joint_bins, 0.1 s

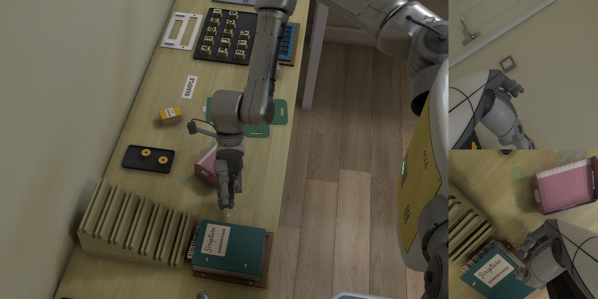R joints 81 59 -114 123 84 -29 154, 481 -108 70, -19 86 -47, 4 -47 -88, 13, tips 16 37 133, 25 65 133, 4 65 132, -11 43 72. L joints 2 94 -48 139 -59 -67 -138, 486 331 371, 79 -60 12, -61 -79 -2, 104, tips 9 10 133, 25 -112 135, 6 -113 135, -11 -113 131. Torso joints 774. Base. Camera 360 665 1176, 10 -64 -76, -98 -17 1

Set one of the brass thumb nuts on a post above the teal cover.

132 134 131 127 144 123 113 73 128 128 128 128 128 128 128 128 128 128 128 128 128 128 128 128 128 128 128 255 128 128 128 128 128 128 128 128 128 128 128 128 128 128 128 128
